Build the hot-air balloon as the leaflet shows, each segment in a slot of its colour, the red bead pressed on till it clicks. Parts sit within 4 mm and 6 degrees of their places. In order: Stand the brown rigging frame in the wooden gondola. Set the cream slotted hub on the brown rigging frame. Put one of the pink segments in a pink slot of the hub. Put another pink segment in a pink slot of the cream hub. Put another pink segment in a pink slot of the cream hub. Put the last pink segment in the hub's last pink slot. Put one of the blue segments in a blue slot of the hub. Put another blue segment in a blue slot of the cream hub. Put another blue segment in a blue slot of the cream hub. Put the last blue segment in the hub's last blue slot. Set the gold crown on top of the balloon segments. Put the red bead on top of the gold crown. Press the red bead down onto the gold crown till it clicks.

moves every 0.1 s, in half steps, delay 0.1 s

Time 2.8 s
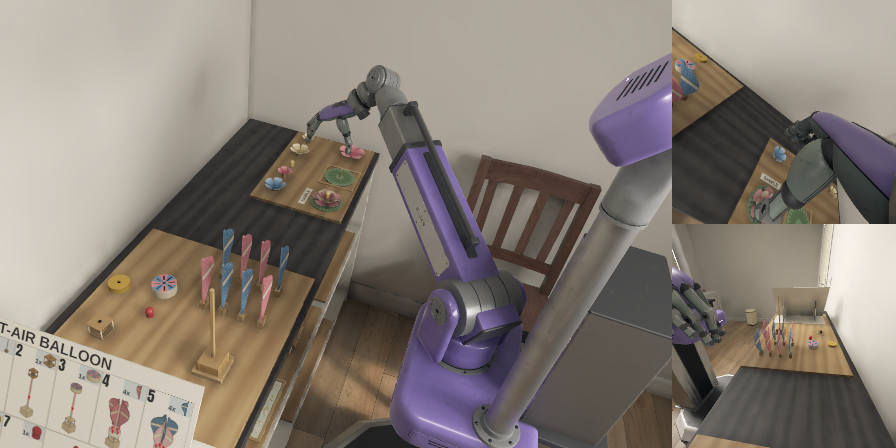C539 R521688560500600500405500532093t515490622i521603619m504605623r487605619l472601598e557647533

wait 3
Re500498500
Re501496499
Re501496499
R501502499e501498499
Re503494497
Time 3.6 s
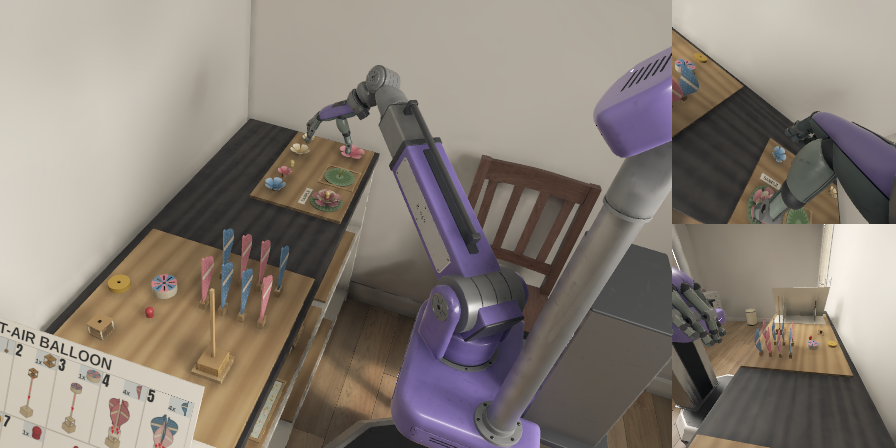C539 R521688560500600500405500532093t515490622i521603619m504605623r487605619l472601598e557647533

Re501494499
Re500494497
Re499492496
Re500494497
Re500494497
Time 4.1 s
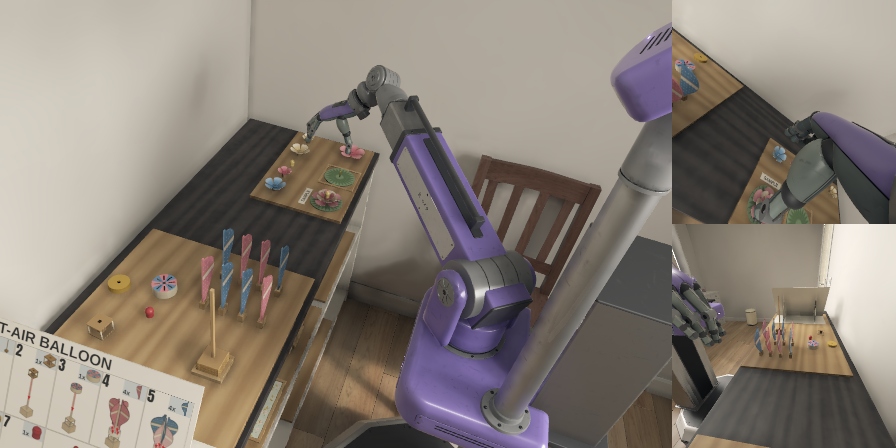C539 R521688560500600500405500532093t515490622i521603619m504605623r487605619l472601598e557645533

Re500494497
Re500494497
Re501492499
Re500492497
Re500492497
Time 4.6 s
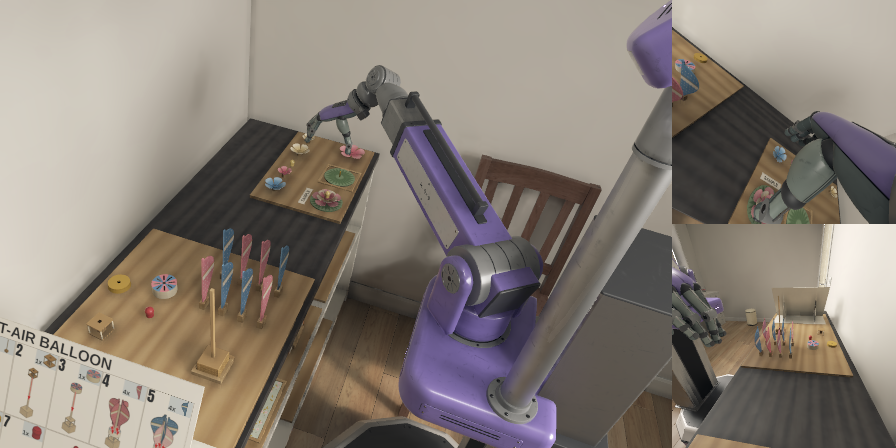C539 R521688560500600500405500532093t515490622i521603619m504605623r487605619l472601598e557644532

R500498497
Re500496497
hold
hold
R500498500
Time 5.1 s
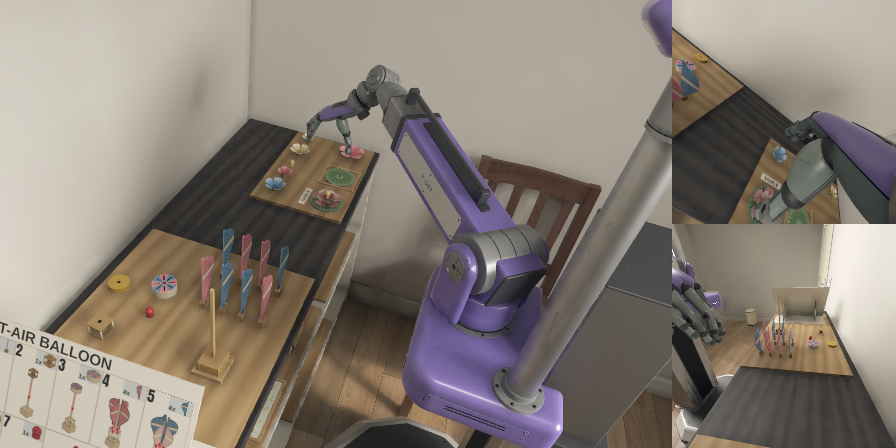C539 R521688560500600500405500532093t515490622i521603619m504605623r487605619l472601598e558642532

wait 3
Rm500498500
Ri498500500m500480500r500490503l500497501
Ri496500500m500457492r500466500l501481506
Ri495500499m502441473r502439482l505453501
Rm502454468r503442465l509439479
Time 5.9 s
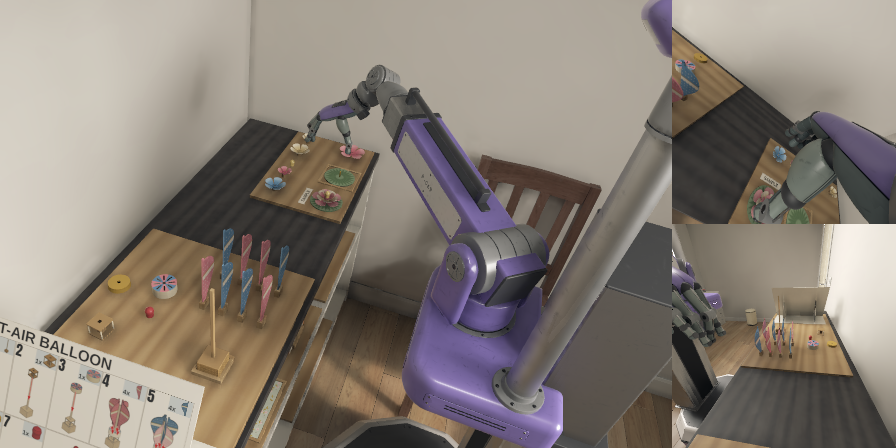C539 R521688560500600500405500532089t515490622i519603619m504585623r487593622l472596601e557642532

Rm502476477r505461460l509452470
Rl507476472
Rm500496493l503494486
Rr500499495
Rl501500497 B494502500
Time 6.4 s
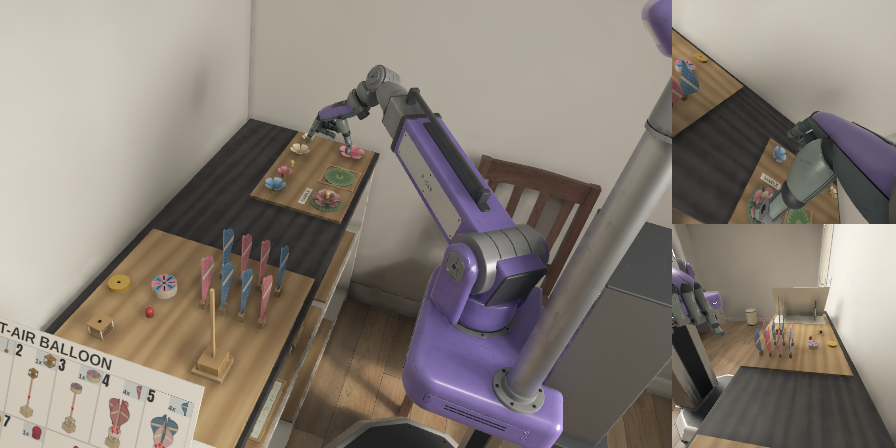C539 R521688560500600500405500532066t515490622i516603619m506538592r491532581l481533574e557642532

B481506500
B467511500
R508494494 B459514500
B459514500
B468510500
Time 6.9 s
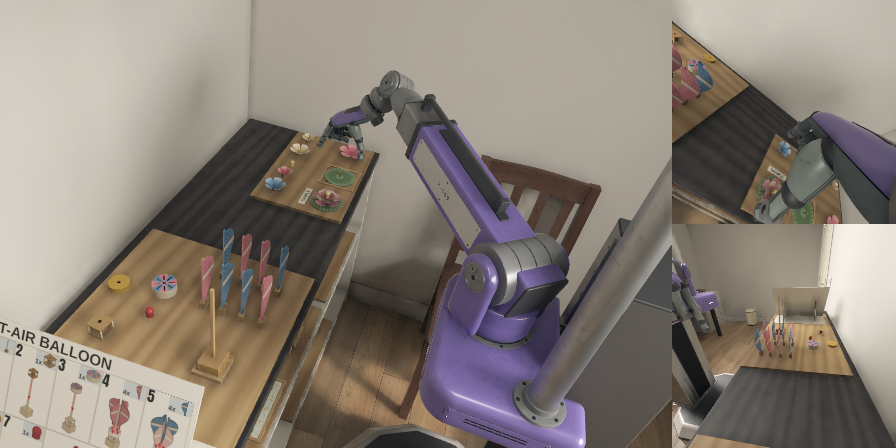C539 R531688553500600500405500532065t515490622i516603619m506536587r491532579l481533571e568642524

B484505500
hold
hold
hold
hold
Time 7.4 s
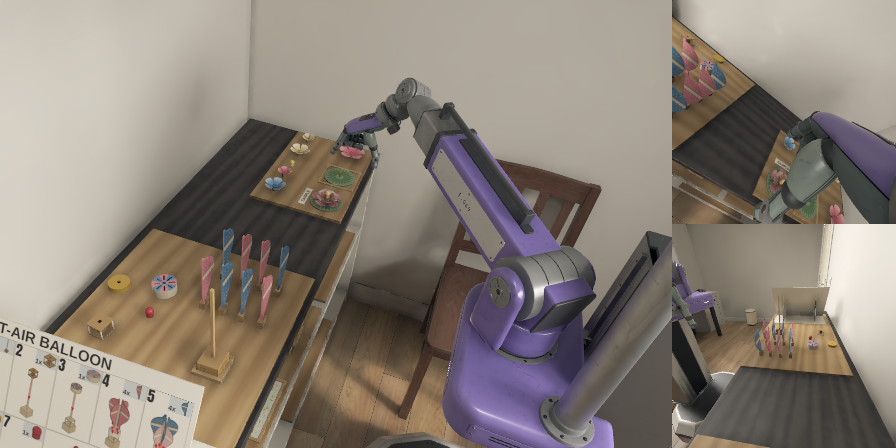C539 R538688547500600500405500532065t515490622i516603619m506536587r491532579l481533571e575642519

R483502486499500501500t500501500i500499500
R457508472494502503500t500505500i499496501
R433514457492502503500t500508500i499493502
R418516450490502501500t500510500i500491503
R406518444489502503500t500511500i500493502
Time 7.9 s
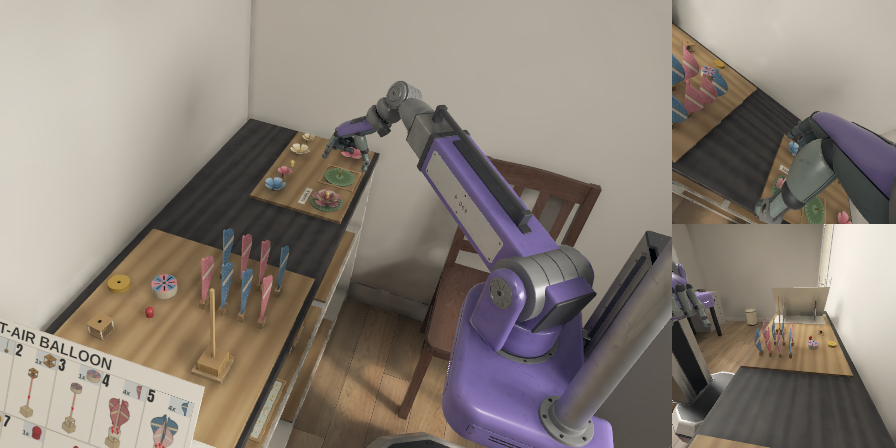C539 R530690542499600497406500533058t515495622i515600620m506536587r491532579l481533571e569644516

R403520444489504503500t500511500i500493502
R403520444490502504500t500510500i500492501
R405520446490502504500t500503500i500495501
R406520447489502506500i500497501
R405522446489502506500t500499500i500496501
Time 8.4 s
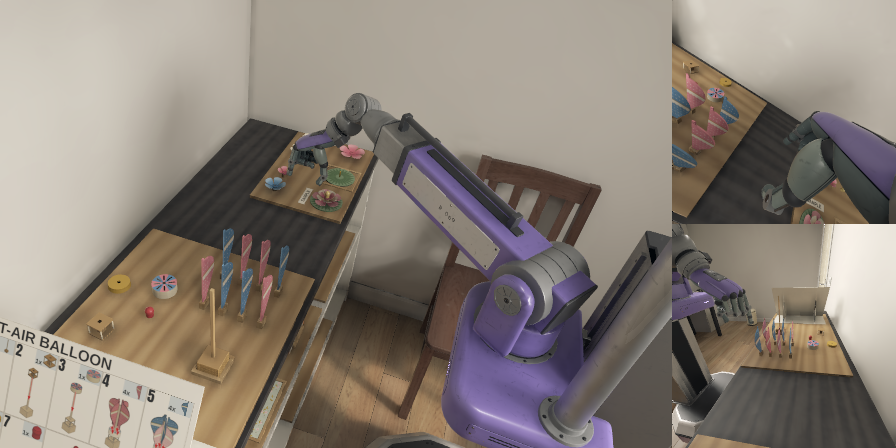C539 R505695528497599487406501535038t515509622i515588622m506536587r491532579l481533571e549648508

R405522446489502506500t500501500
R406524444489502506500t500502500
R408526443490502507500t500501500
R409528441492502506500t500509499i500489500m501499498r500499498l501499498
R410530440492502506500t500499500i499500500m501500500r500500499l501500500
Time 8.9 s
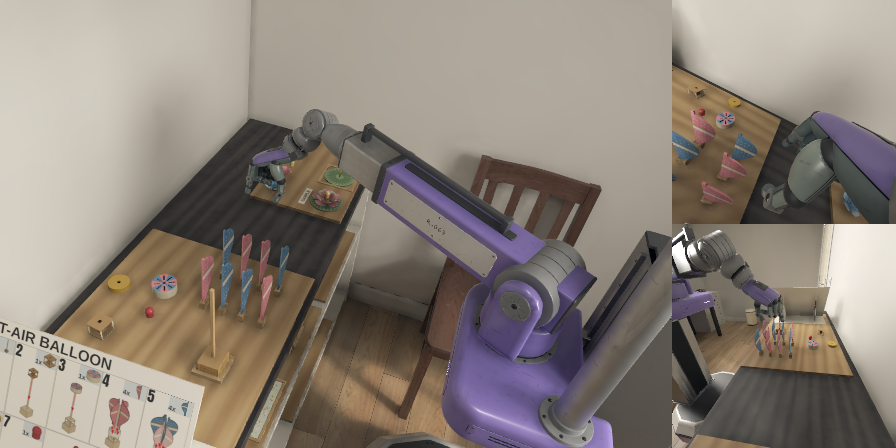C539 R480701513493597478407501536036t515509622i516584623m506536587r491532579l481533571e529655500

R412530438490502504500t500501500i500501500
R416530437490502504500t500498500i500506499
R417532436492502506500i500502500
R419534434492502506500
R419536431492500506500
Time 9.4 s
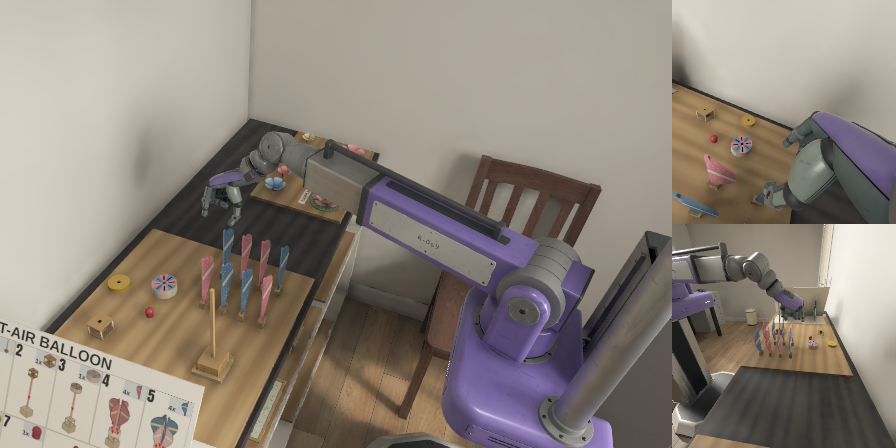C539 R457710496489595471407501538033t515511622i515584623m507536587r491532578l482532570e510663490

R420536433493500504500
R423536433493502504500
R423538430493502504500
R424538428493502504500
R427538428494502503500
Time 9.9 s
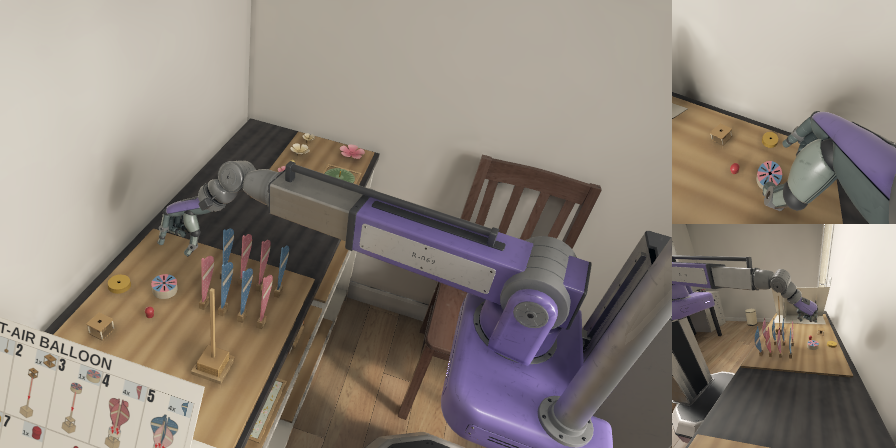C539 R435720478486592464408501538033t515511622i515584623m507536587r491532578l482532571e492673478

R429538427494502503500
R427540426494500503500
R430540428494500503500
R433540428494502503500
R439538431494502503500
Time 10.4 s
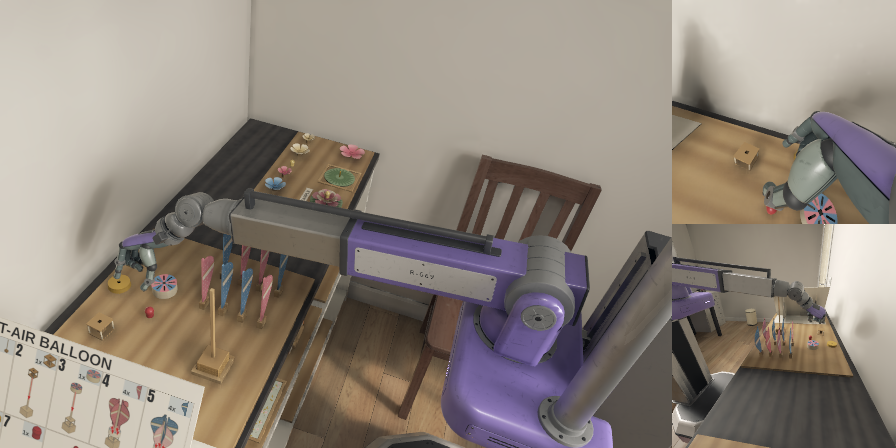C539 R416731459485590460408502539033t515511622i515584623m507536587r491532578l482532571e474683463

R451530444496502504500
R467520459497500506500
R486506480
R497500494
hold
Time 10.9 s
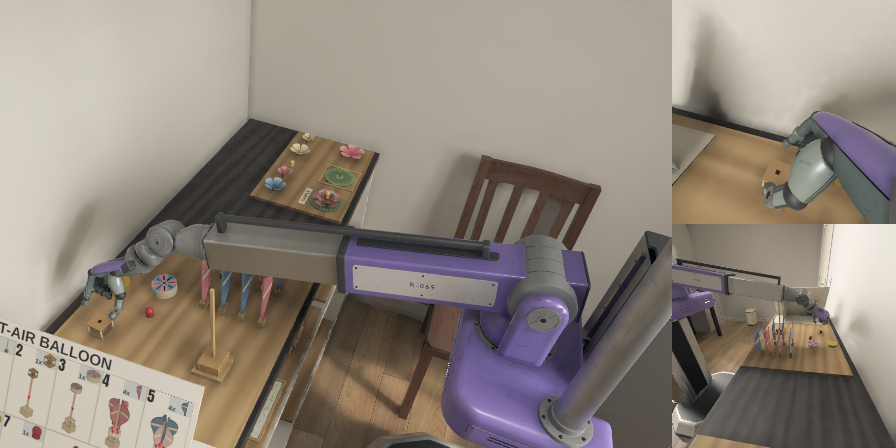C539 R404738445482589457408500540033t515511622i515584623m507536587r491532578l482532571e464691453

hold
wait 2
R503494503
R504494504
hold
hold
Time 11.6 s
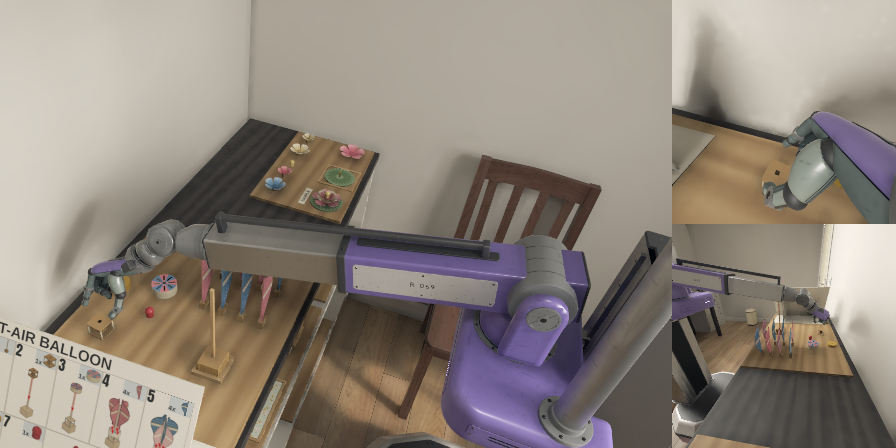C539 R404738446482588457408500540033t515511622i515584623m507536587r491532578l482532571e464690454

hold
R499512501500502500500t500502500i500498500
R497526503t500505500i500495500m499500499
R497536503t501521497i501479499m500499496r500499496l501499498
R500538503t500501500i499500500m499500500r500499500l501500500
R501534501m500500501
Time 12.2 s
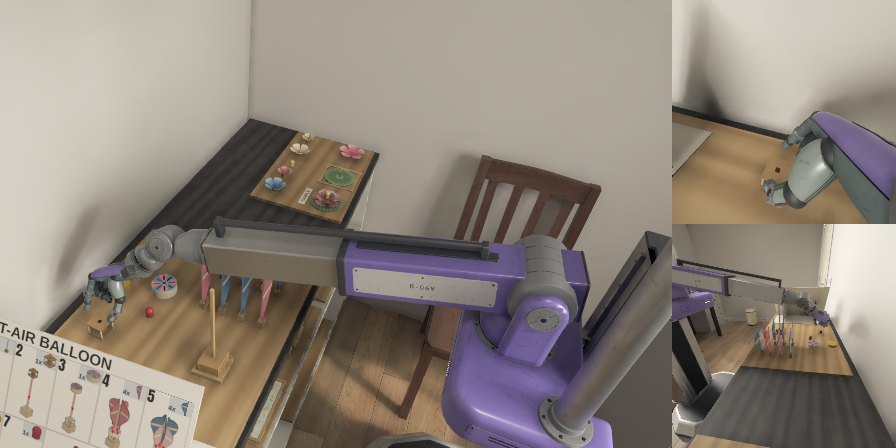C539 R403743446482588457409500540023t515518621i516576623m506536586r491532578l482532570e464695454

R503528500i499510500r500500501
R503514500
R501502501l500500501
hold
hold
Rt500502500i501499500
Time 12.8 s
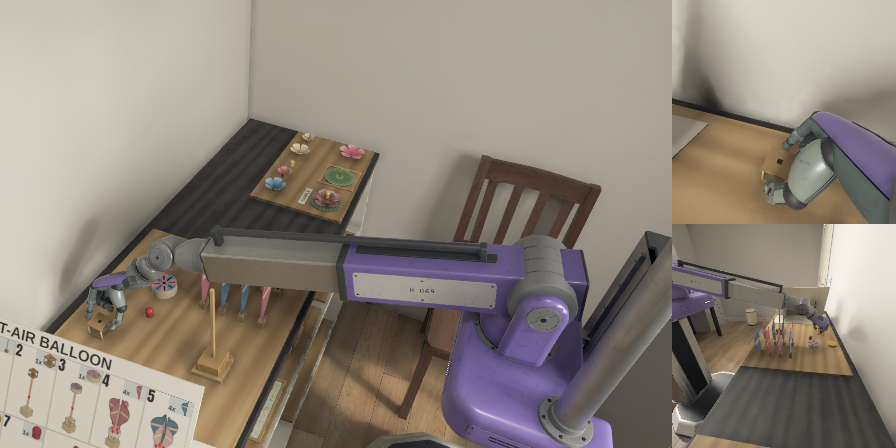C539 R403749446481588457409500540029t515514622i515580623m506536587r491531578l482532571e463700454

Rt500504500i500497500
hold
Ri500497500
Ri500497500
hold
Rt500502500i500495500
Ri500493500
Rt500503500i500493500
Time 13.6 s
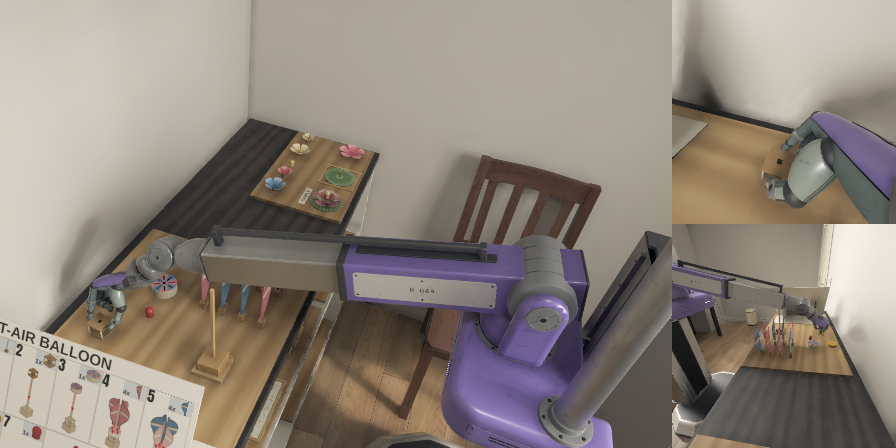C539 R403749446481588457409500540022t515519622i515575623m506536587r491531578l482532571e463700454

Rt500499500i500497500
Rt500506499i501493499m500500499r500500498l501500499
Rt500513497i501488498m500498496r500499496l501500497
Rt501517496i502484497l502499496
Rm500498496r500499496l502499496
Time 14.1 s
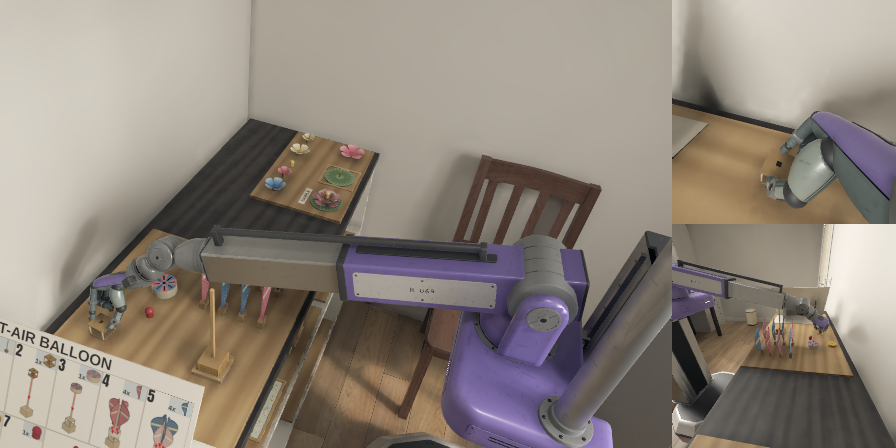C539 R403749446481588457409500540018t515519622i515569623m506535585r491531576l482532568e463700454

R503490500t502517496m500498496r500499496l502500496
R503476500m500498496r500499496l501499496
R501462501m500499496r500499496l501499496
R501452501m500499496r500499496l501499496
R501454501i502484497m500499496r500499496
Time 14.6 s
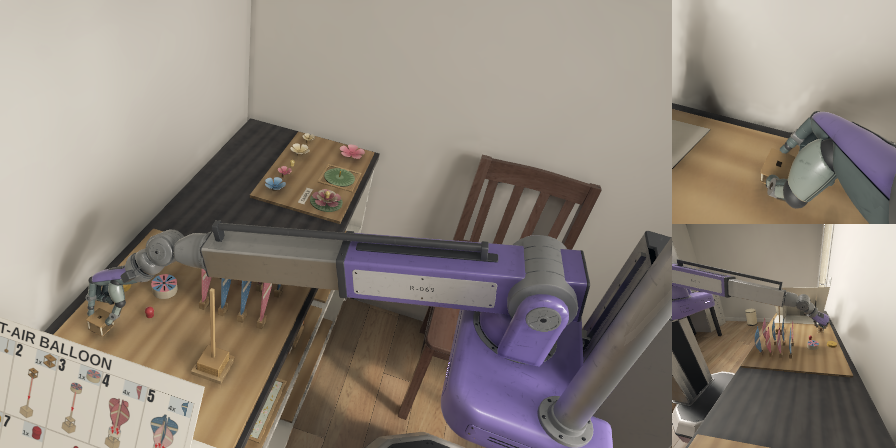C539 R403744446481588457409500541016t515520622i515569623m506533579r492529571l483530562e463697454

R501460501m500499496r500499496l500500498
R503472500m500499496r500499496l500501498
Rt500508498i501491498m500500496r500500496
Ri500496499l500501499
Rt498492504i498512503m500505513r499503511l499502513
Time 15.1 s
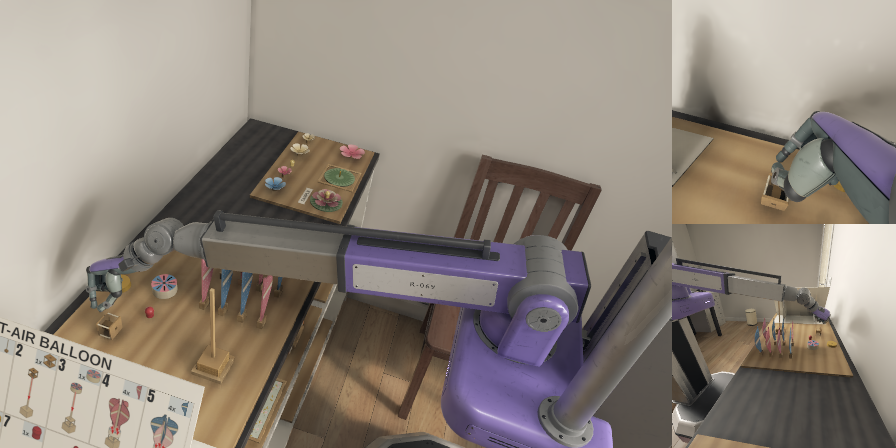C539 R403737446481589457409500540000t517536618i517553620m507532573r492528566l483531558e463690454

Rt498495504i498510502
Rt499498503i499505501
Rt500504501
Rt500507500i499503500
Rt500506500i499504501
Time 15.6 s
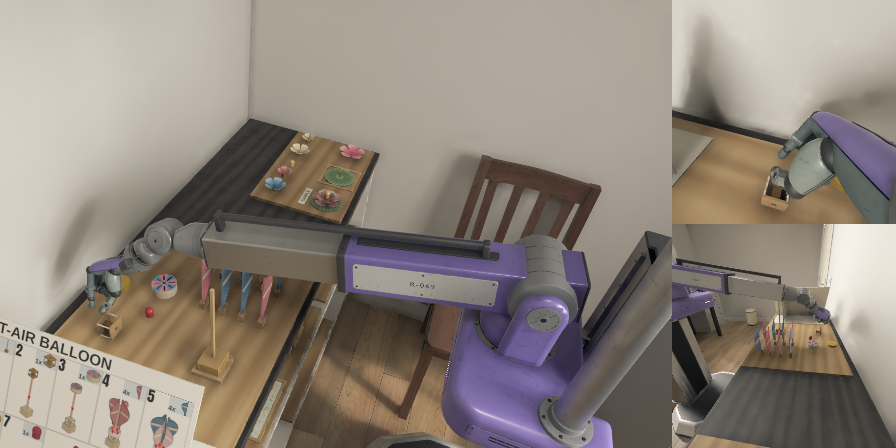C539 R403737446481588457409500540000t515533622i516560622m507537586r491531578l482532570e463690454

Rt500505500
Rt500504500i500502500
Rt500504500i500498500
Rt500504500
Rt500504500i500501500
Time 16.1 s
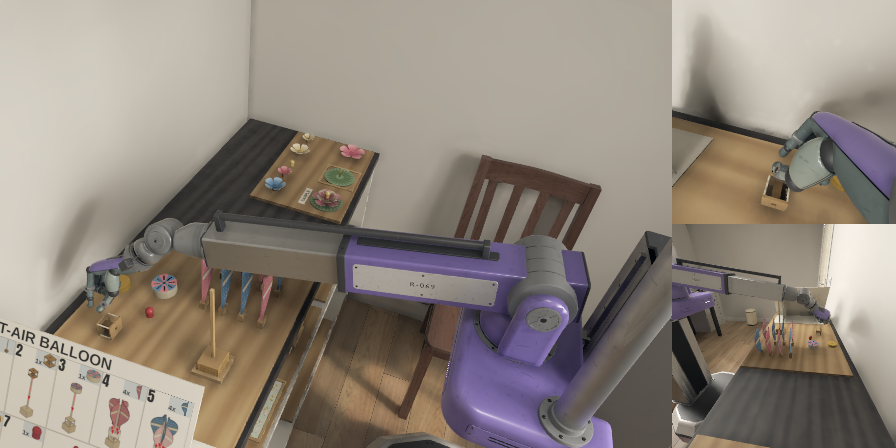C539 R403737446481588457409500540000t515540622i516564622m506537587r491531578l482532570e463690454

Ri500499500
Ri501496499m500499500
hold
hold
Ri499504501
Ri499505501
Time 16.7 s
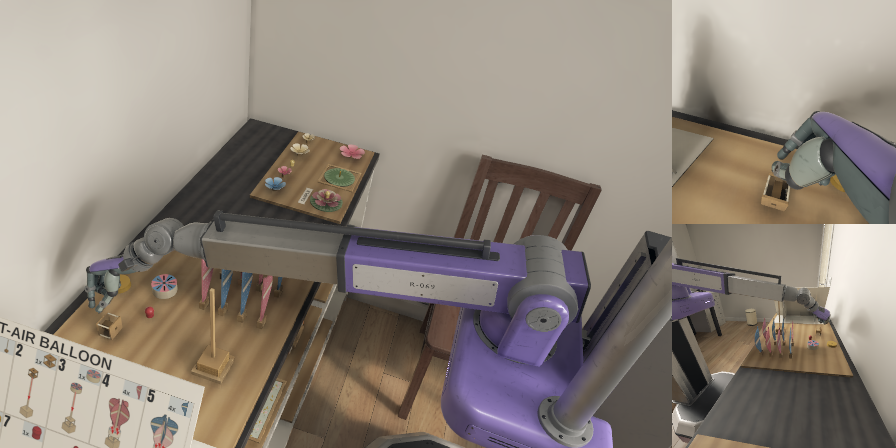C539 R403737446481588457409500540000t516540623i517559621m506537587r491531578l482532570e463690454

hold
Ri500499500
Rt499502499i500496499
Ri501495499
hold
Rt500502499i500503501
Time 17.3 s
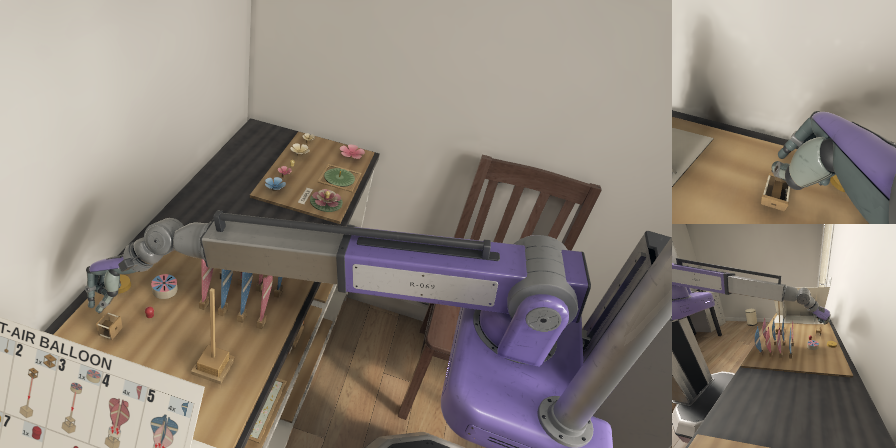C539 R403737446481588457409500540000t515540623i516560622m506537587r491531578l482532570e463690454

Ri499504501
hold
Rt499501500i500498500
Ri501496499
Ri501495499
Rt500502499
